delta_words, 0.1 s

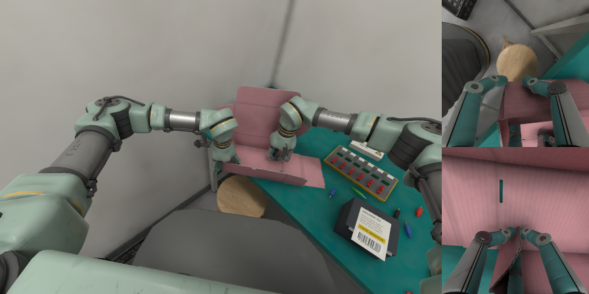R 227 557 422, 0 100 2, -79 -1 61, 0, tips 0 -8 145, 4 5 145, -5 4 146. L 9 550 382, 3 99 10, -30 -9 95, 38, tips 0 22 147, 21 -12 146, -30 -18 147. Base. Head 9 49. Camera 1374, 0 76 65, 100 0 0

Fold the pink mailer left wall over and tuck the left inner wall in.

R down 20 near 3 tipnear 3 open 43t500530479i467478465m533479465 L left 2 down 1 away 5 tipaway 0 close 7t500495500i496502500m501501500 B500500500
